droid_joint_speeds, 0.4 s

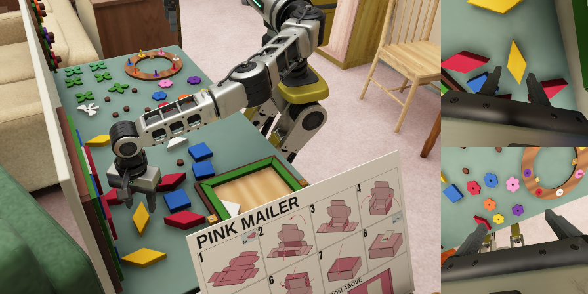R joints 101 51 -81 120 -75 102 -109, 360 -180 251, 0 0 -100, 0 -100 0, 110. L joints 85 45 -102 41 -80 77 -123, 553 457 57, 0 -1 -100, 88 -48 0, 49. Torso joints 401. Base. Camera 516 1053 731, -20 -73 -65, -96 26 0

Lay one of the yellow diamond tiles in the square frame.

[0.00, 0.00, 0.00, 0.00, 0.00, 0.00, 0.00, 0.00, -0.07, -0.10, 0.01, -0.16, 0.01, -0.03, -0.08, 0.56, 0.000, 0.000, 0.000, 0.000]
